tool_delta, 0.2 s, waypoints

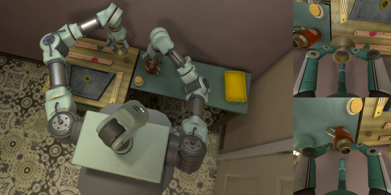R 25 1053 576, -9 98 16, -69 -18 70, 51, tips 0 -34 147, 29 16 147, -29 17 147. L -157 1017 633, 0 100 0, -94 0 -35, 39, tips 0 27 145, 24 -14 146, -24 -14 145. Base. Camera 1238, -1 95 31, 100 1 0

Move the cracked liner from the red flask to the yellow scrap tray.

R493524501520506491501t500500499i500500499m500500500 L500501500501500499485t500472485i465522475m534521477 B500500500
